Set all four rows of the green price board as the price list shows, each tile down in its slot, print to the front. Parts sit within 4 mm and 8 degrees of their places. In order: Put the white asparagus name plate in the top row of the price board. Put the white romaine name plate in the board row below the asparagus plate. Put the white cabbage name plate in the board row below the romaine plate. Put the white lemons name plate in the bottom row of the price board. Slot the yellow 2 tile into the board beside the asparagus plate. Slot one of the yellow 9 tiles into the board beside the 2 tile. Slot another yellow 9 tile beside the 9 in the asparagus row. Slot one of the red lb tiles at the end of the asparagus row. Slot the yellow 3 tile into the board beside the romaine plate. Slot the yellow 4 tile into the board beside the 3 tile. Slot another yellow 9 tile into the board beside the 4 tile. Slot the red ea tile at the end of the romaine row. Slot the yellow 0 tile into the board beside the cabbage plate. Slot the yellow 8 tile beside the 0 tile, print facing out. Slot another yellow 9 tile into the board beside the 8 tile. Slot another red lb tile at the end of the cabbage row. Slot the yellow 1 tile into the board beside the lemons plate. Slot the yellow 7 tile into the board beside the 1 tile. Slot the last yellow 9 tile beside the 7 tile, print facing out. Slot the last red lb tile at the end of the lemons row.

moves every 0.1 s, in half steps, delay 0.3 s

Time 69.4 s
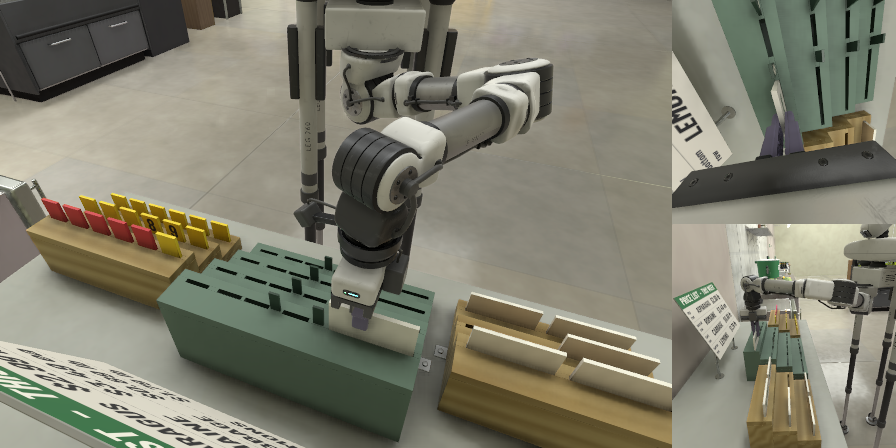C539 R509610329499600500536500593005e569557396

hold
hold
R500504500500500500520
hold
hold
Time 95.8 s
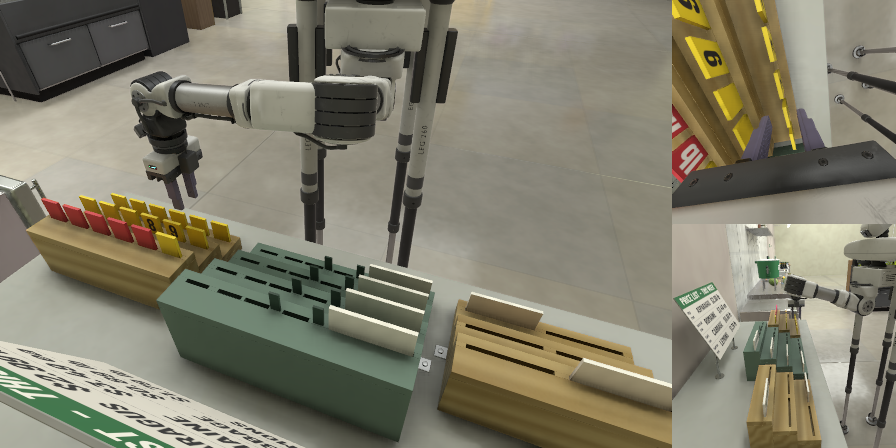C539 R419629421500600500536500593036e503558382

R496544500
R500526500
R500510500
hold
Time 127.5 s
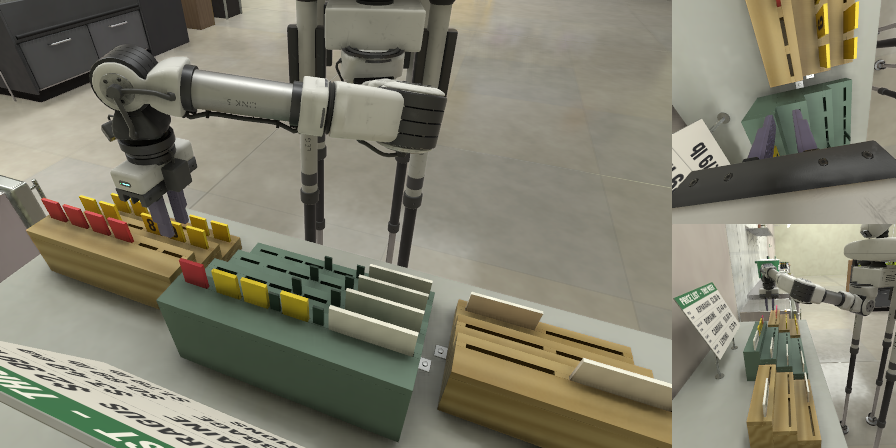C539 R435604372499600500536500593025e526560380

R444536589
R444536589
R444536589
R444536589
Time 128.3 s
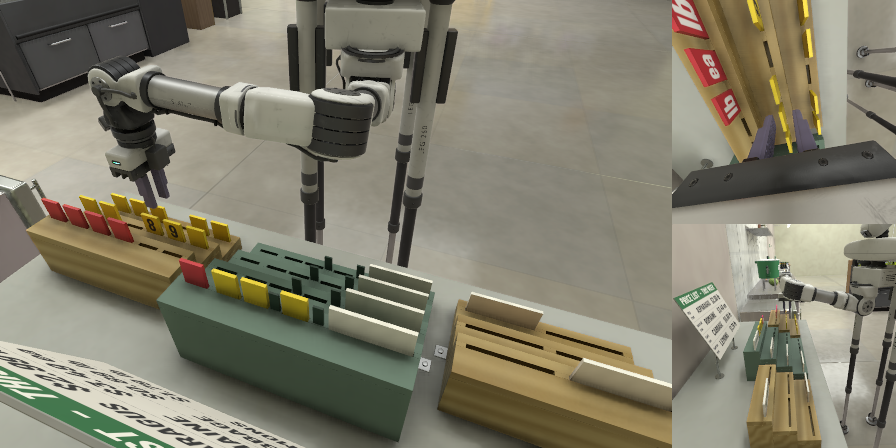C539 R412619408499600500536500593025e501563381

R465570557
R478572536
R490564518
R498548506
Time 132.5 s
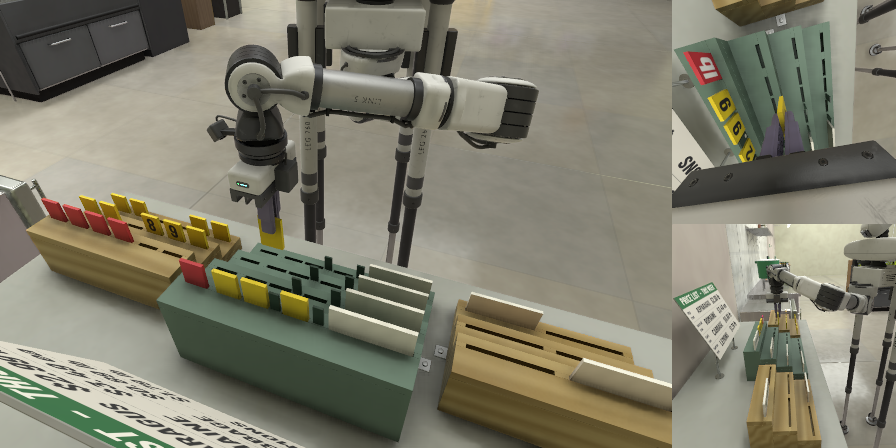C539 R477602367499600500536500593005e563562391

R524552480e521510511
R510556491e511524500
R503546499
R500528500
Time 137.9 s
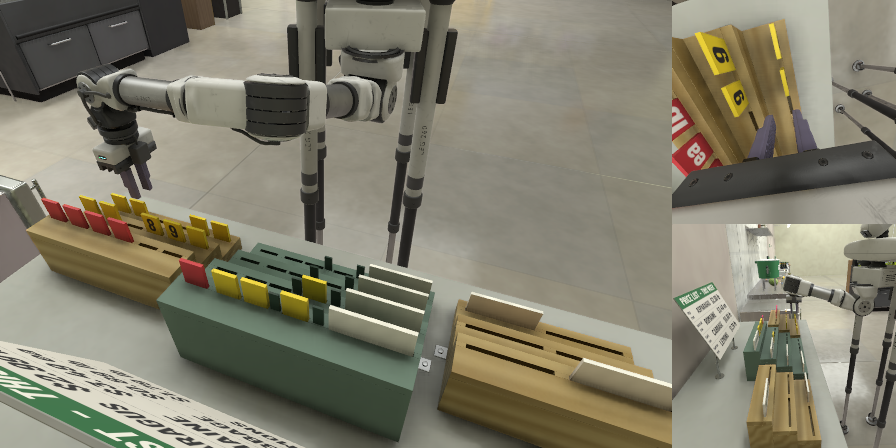C539 R393629429499600501536500593025e478561390

R497542501
R501524498
R501510498
R500504500
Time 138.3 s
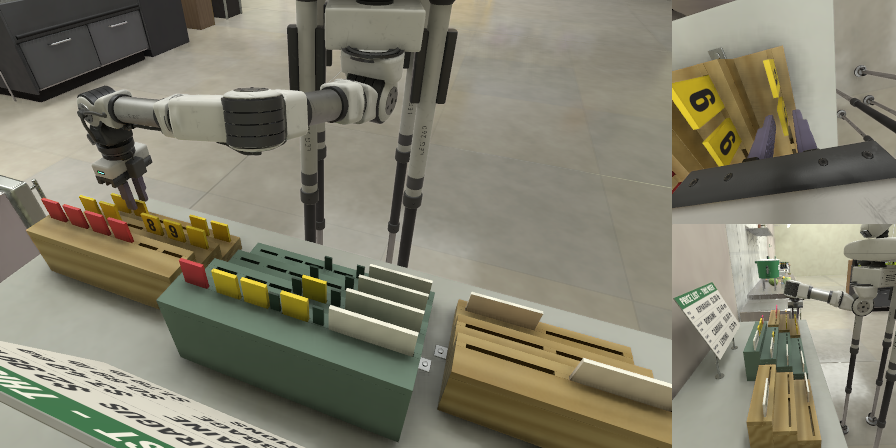C539 R387641433499600500536500593025e468568394

hold
hold
hold
R500498500500500500475
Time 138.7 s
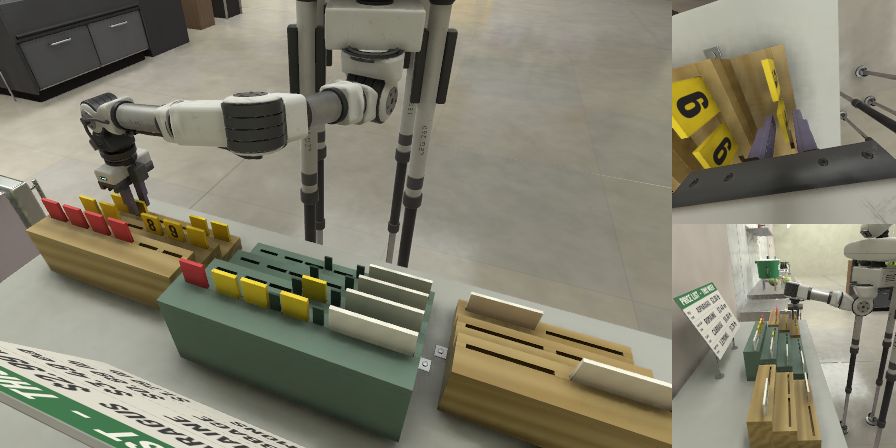C539 R387643433499600501536500593025e468570394

hold
R500500500
hold
hold
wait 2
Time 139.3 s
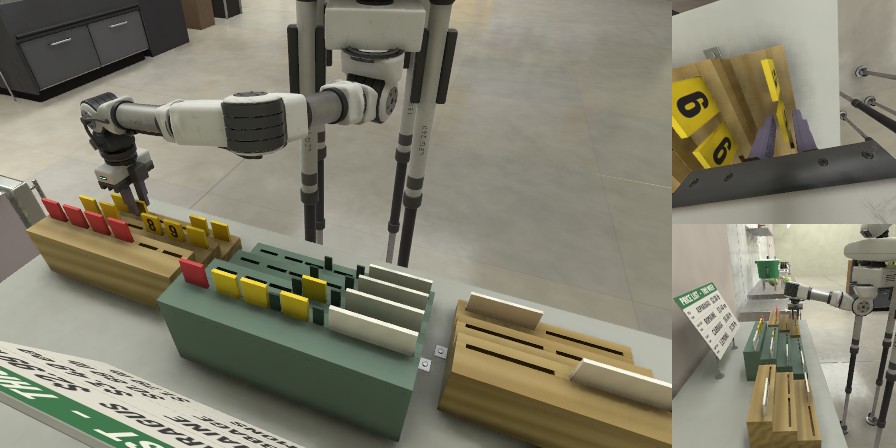C539 R387643433499600501536500593017e468570394

hold
R500494500
R500486500
R500468500
R500448500
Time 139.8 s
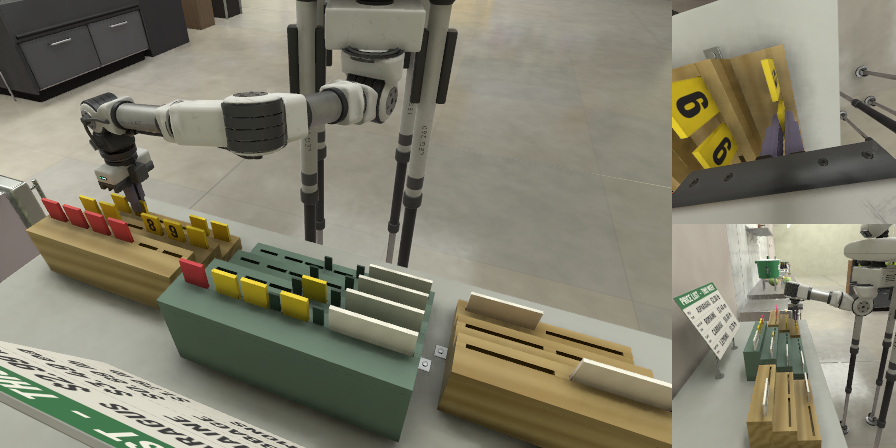C539 R387643433499600501536500593005e468570394

R506430496
R516420489
R533422475
R553430458
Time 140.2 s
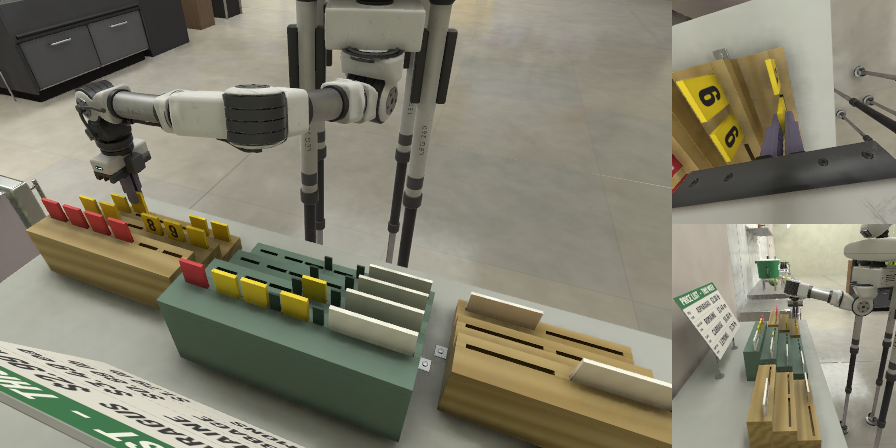C539 R387635433499600501536500593005e469567394

R571444441
R581458435
R585470430
R587478431
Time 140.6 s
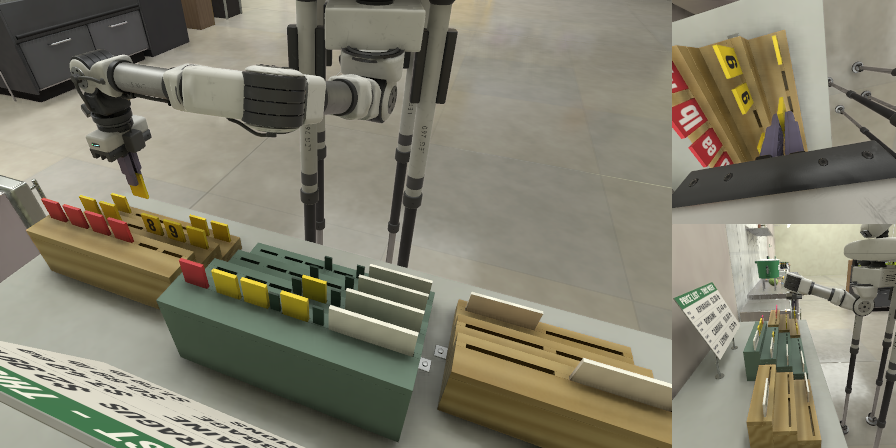C539 R395620427498600500536500593005e477559391

R587480429
R587480431
R587480431
R587482429
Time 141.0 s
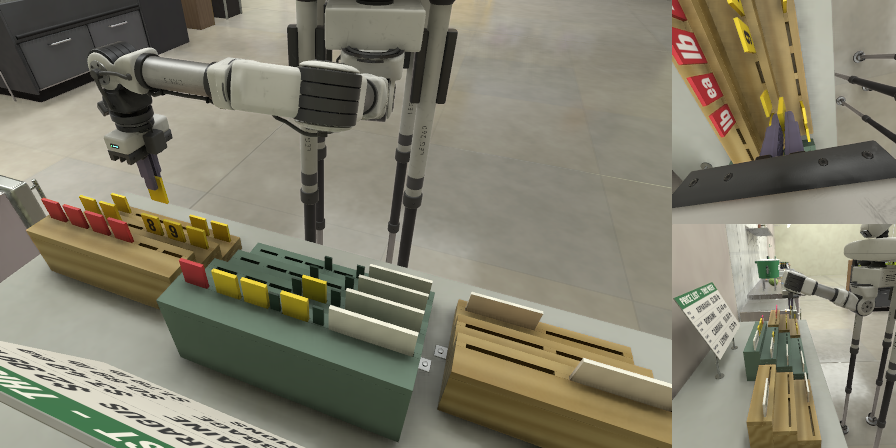C539 R413614413498600501536500593005e497555385

R587482429
R587480431
R587480431
R585480430
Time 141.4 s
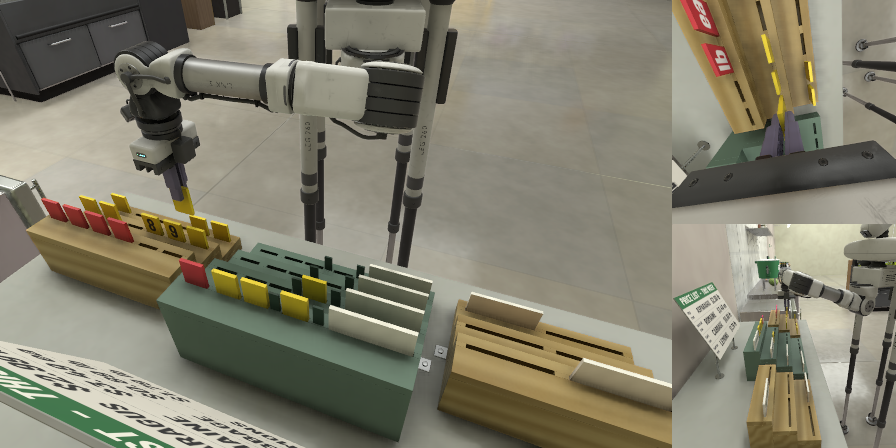C539 R431610398498600501536500593005e518554382

R587482429
R587482429
R587484429
R587488431
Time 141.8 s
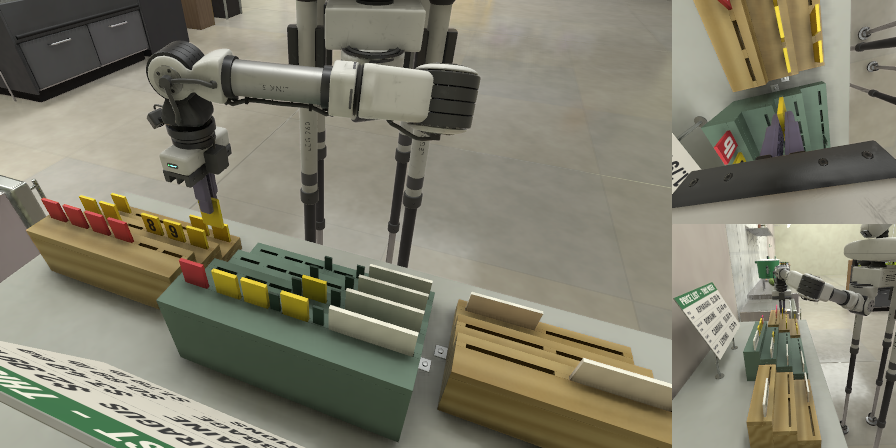C539 R448606384498600500536500593005e537555383

R583498434
R576510439
R560528452
R538546468e529534504
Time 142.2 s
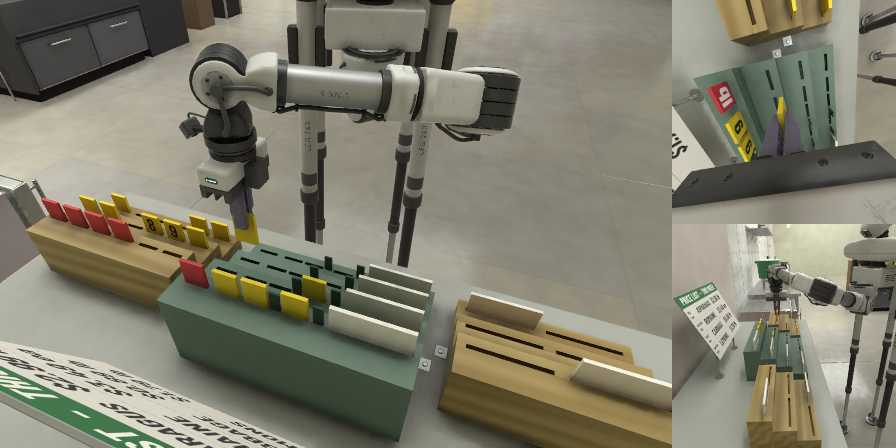C539 R468603368498600500536500593005e556558388

R518556484
R504554495
R500540500
R500522500
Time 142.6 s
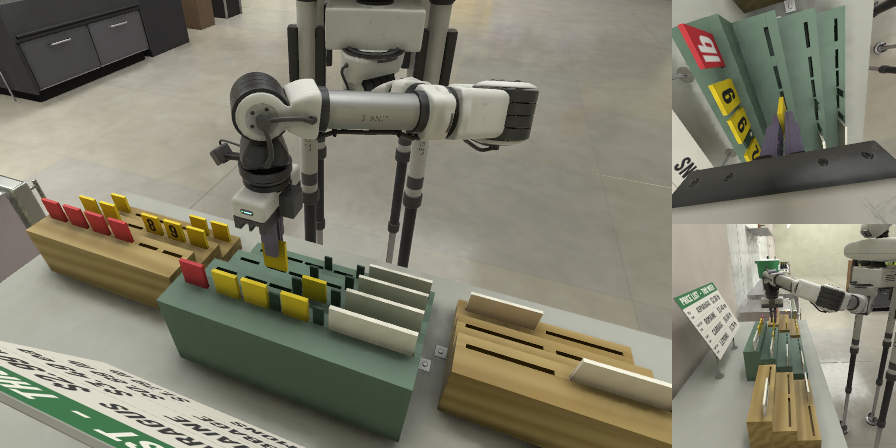C539 R477610361498600500536500593005e562562390

R500510500
hold
hold
hold
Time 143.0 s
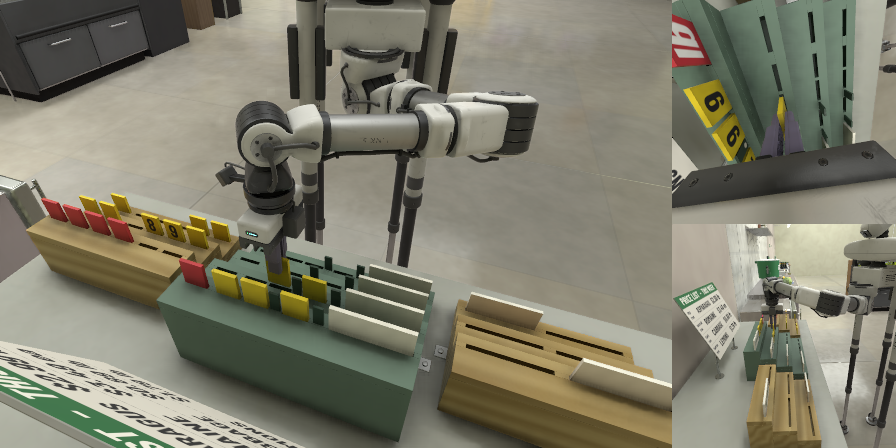C539 R477617361499600500536500593005e563567389

R500506500
R500512500
R500520500
R500522500
R500524500
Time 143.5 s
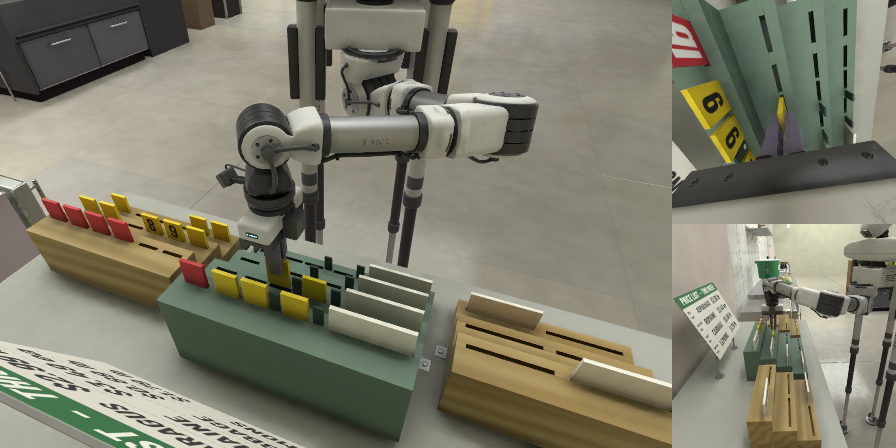C539 R477618361498600500536500593005e563567389

R500520500
R500512500
hold
R500502500
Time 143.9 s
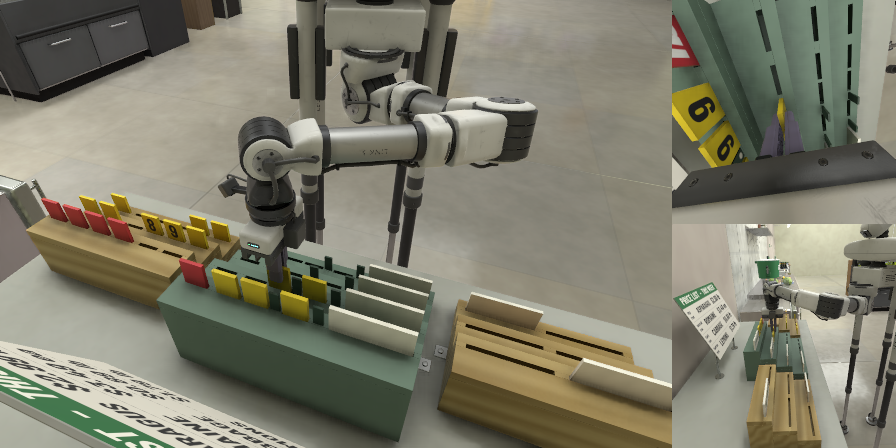C539 R477623361499600500536500593005e563569389

hold
R500502500500500500520
hold
hold
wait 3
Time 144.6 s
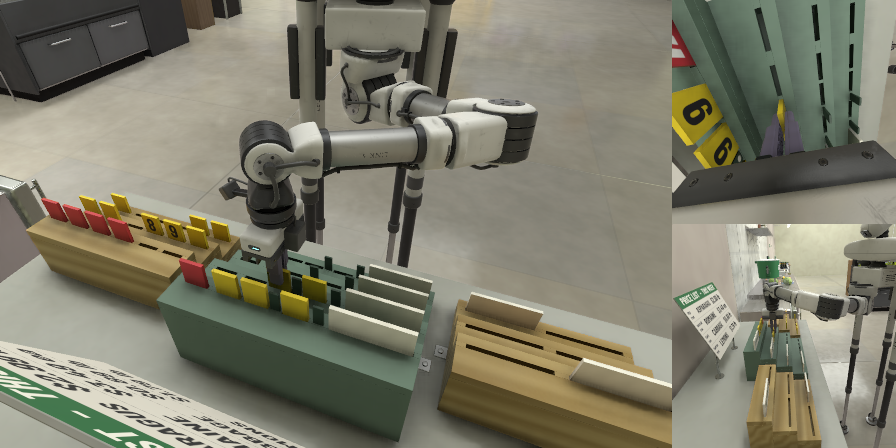C539 R477623361498600500536501593005e564570389

R500498500
R500490500
R497478501
R492458503
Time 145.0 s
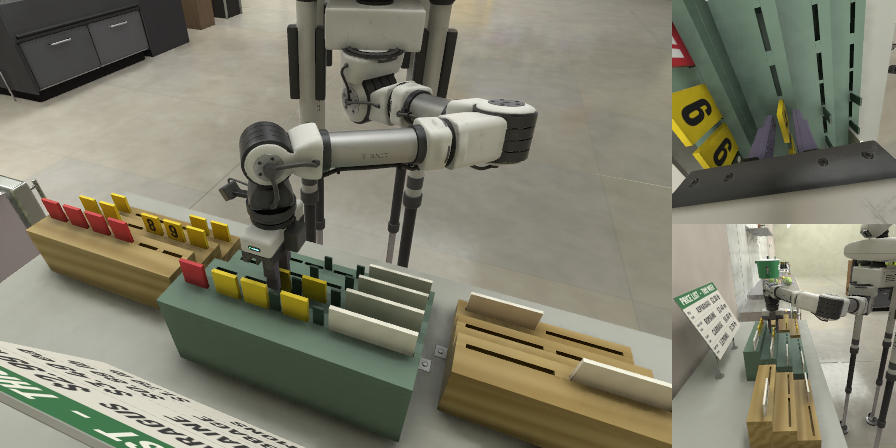C539 R477623361498600500536501593025e564570389

R483444510
R459444524
R433454539
R412472551
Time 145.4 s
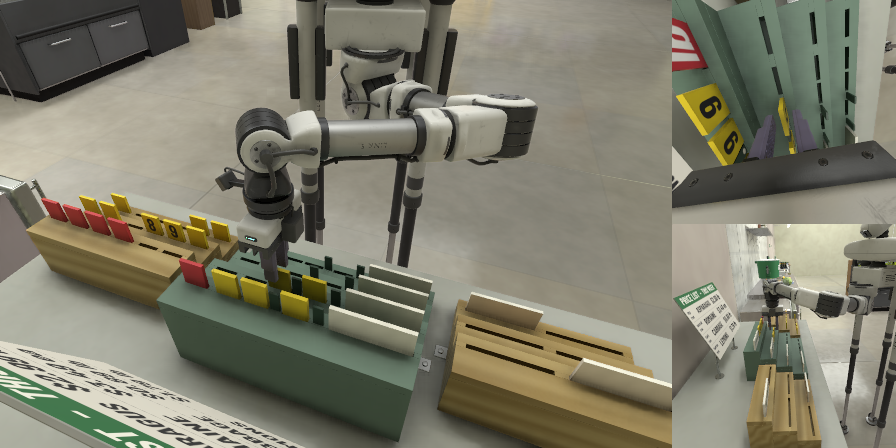C539 R476617361498600500536501593025e563568389

R403488558
R398500559
R398506559
R398510559
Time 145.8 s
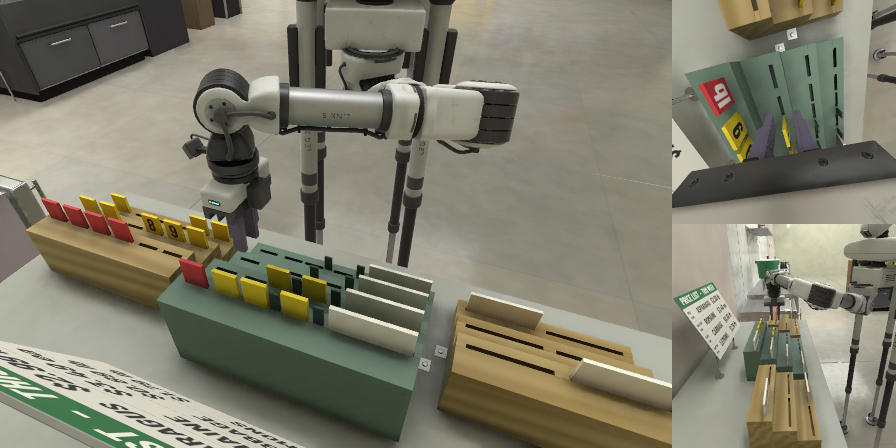C539 R462609370499600500536500593025e553561386

R400510559
R398510559
R398510559
R398510559
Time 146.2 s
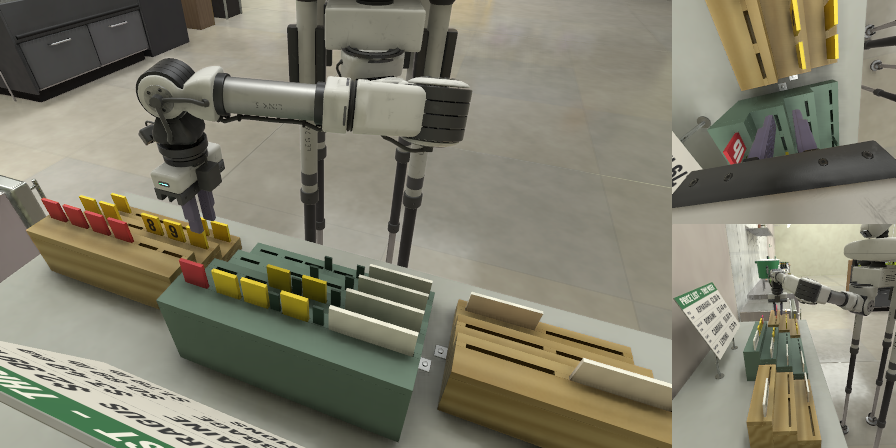C539 R441611382499600500536500593025e534559381

R400510559
R400510559
R400510559
R398512559
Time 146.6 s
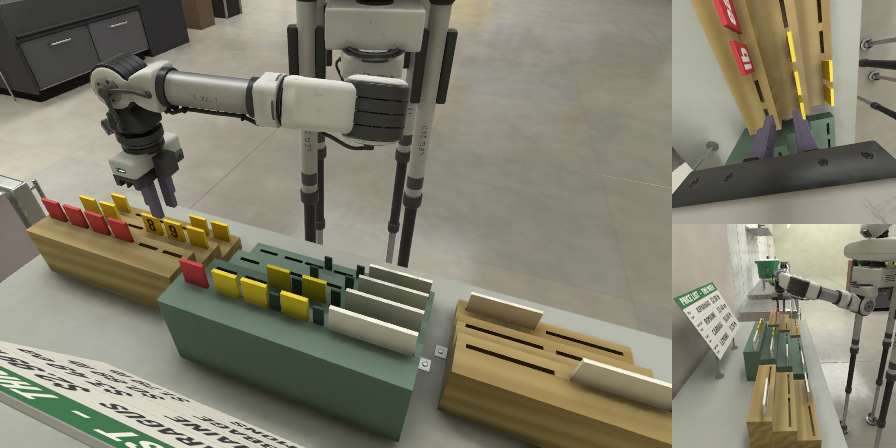C539 R421613393499600500536500593025e513558381

R400516559
R403526558
R409536554
R427550543
